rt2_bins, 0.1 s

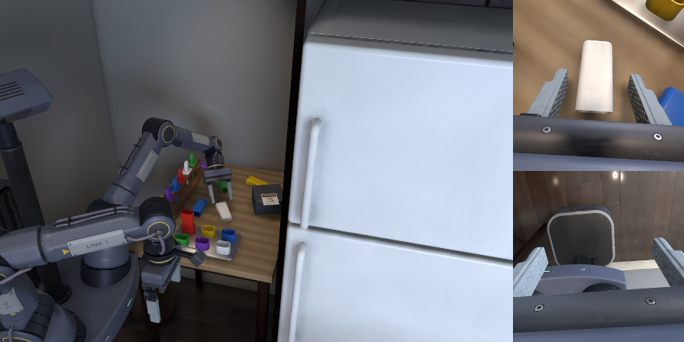R 418 -155 332, 0 0 -100, 0 -100 0, 110. L 331 582 61, 36 -59 -72, -85 -52 0, 62. Base. Camera 743 -785 1114, -17 82 -54, 98 22 3

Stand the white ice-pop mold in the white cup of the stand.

0 128 128 128 128 128 128 0 128 128 128 128 128 128 110 128 128 128
